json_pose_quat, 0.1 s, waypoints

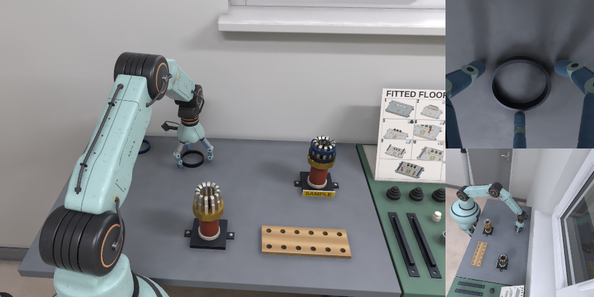R 592 -117 876, 0 1 -100, 77 -64 0, 100, tips 0 -58 147, 50 29 147, -50 29 147. Base. Camera -472 -295 1755, 78 5 -62, 6 -100 -1
{"arm": {"position": [0.592, -0.117, 0.876], "rotation": [0.003, -0.905, -0.424, -0.002], "gripper": 0.100, "thumb": [0.000, -0.058, 0.147], "index": [0.050, 0.029, 0.147], "middle": [-0.050, 0.029, 0.147]}, "base": [0.000, 0.000, 0.000]}

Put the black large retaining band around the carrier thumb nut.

{"arm": {"position": [0.592, -0.117, 0.877], "rotation": [0.003, -0.905, -0.425, -0.001], "gripper": 0.078, "thumb": [0.000, -0.046, 0.147], "index": [0.040, 0.023, 0.147], "middle": [-0.040, 0.023, 0.147]}}
